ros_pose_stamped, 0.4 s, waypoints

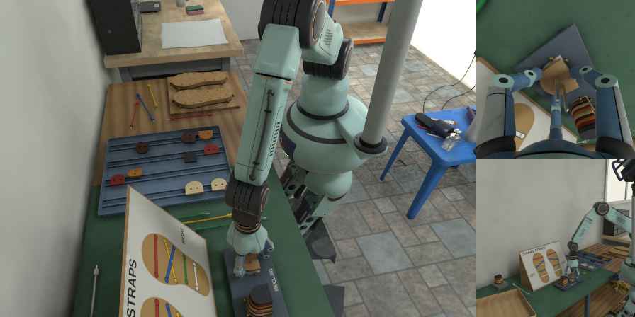R 333 393 41, -1 1 -100, -40 91 1, 49, tips 0 -32 146, 29 16 146, -28 17 146. Base. Camera 460 800 797, -18 -70 -69, -97 24 0
pose: {position: {x: 0.3326, y: 0.3928, z: 0.0408}, orientation: {x: 0.206, y: -0.978, z: -0.006, w: 0.005}}
gripper: {position: 0.0495}
thumb: {thumb_x: 0.0000, thumb_y: -0.0320, thumb_z: 0.1460}
index: {index_x: 0.0287, index_y: 0.0165, index_z: 0.1464}
middle: {middle_x: -0.0283, middle_y: 0.0171, middle_z: 0.1460}
base: {forward: 0.0000, left: 0.0000, turn_left: 0.000}

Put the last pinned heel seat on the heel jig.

pose: {position: {x: 0.3329, y: 0.3930, z: 0.0325}, orientation: {x: 0.206, y: -0.978, z: -0.007, w: 0.004}}
gripper: {position: 0.0369}
thumb: {thumb_x: 0.0000, thumb_y: -0.0331, thumb_z: 0.1460}
index: {index_x: 0.0298, index_y: 0.0165, index_z: 0.1464}
middle: {middle_x: -0.0294, middle_y: 0.0181, middle_z: 0.1460}
base: {forward: -0.0001, left: 0.0000, turn_left: 0.000}
